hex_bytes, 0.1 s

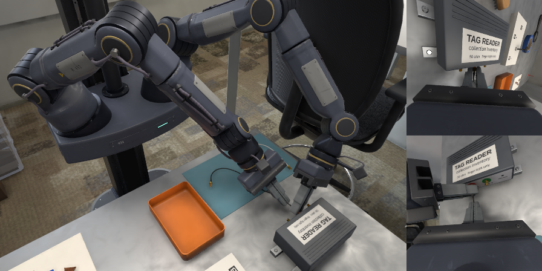R 193 621 452, 61 72 -33, -75 39 -53, 1. L 219 618 422, -42 76 -50, -63 -63 -44, 7. Base. Camera 662, -1 66 75, 100 2 0

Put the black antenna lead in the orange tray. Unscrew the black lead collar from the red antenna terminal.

800800800800800800FFF8038007F16E57FB7CFD78800800800
